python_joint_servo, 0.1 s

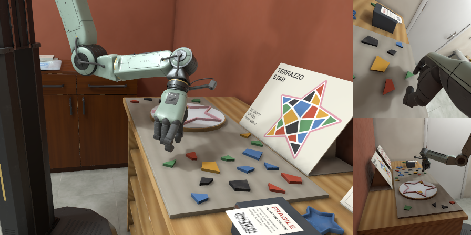R joints 15 12 90 -37 -98 81, 521 -246 51, 1 1 -100, -22 -97 -1, 26, tips 22 25 129, 22 88 130, 8 52 89, -13 48 80. Torso joints 784. Base. Camera 564 -989 409, -5 94 -34, 99 8 7
arm.servo_j([0.270, 0.212, 1.568, -0.639, -1.708, 1.414])
arm.gripper.move(0.026)
arm.move_thumb(0.022, 0.025, 0.129)
arm.move_index(0.022, 0.088, 0.130)
arm.move_middle(0.008, 0.052, 0.089)
arm.move_ring(-0.013, 0.048, 0.080)
torso.move(0.784)
base.move(0.000, 0.000, 0.000)

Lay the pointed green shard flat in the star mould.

arm.servo_j([0.295, 0.261, 1.470, -0.651, -1.735, 1.528])
arm.move_index(0.022, 0.087, 0.130)
arm.move_ring(-0.013, 0.048, 0.079)
